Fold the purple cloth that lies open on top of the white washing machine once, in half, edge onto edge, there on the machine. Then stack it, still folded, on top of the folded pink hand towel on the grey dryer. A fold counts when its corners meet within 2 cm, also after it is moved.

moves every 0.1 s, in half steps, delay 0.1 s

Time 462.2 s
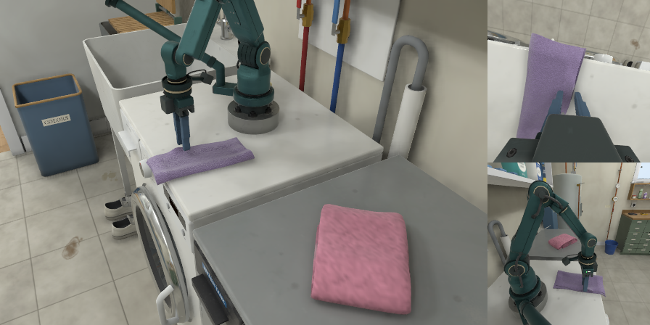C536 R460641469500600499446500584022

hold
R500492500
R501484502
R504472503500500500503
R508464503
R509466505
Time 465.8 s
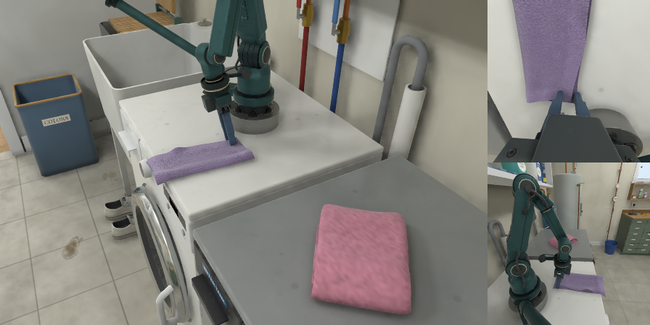C536 R489644479520598499463509592022

R500516500
R500498500
R500498500
hold
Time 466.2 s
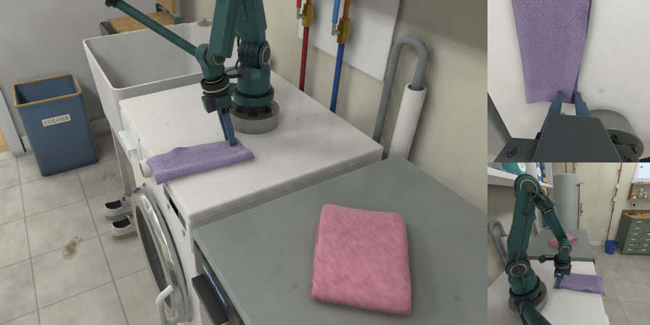C536 R489645479520598498463509592022

hold
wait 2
R500502500500500500490
R500502500500500500490
R500502500500500500493
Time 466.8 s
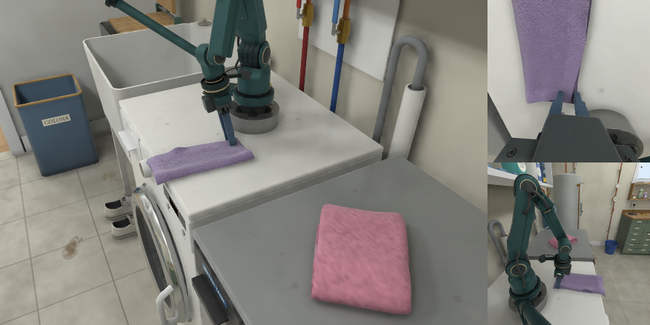C536 R489645479520598499463509592013

R500502500500500500493
hold
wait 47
R501500502
R501494502503500501500
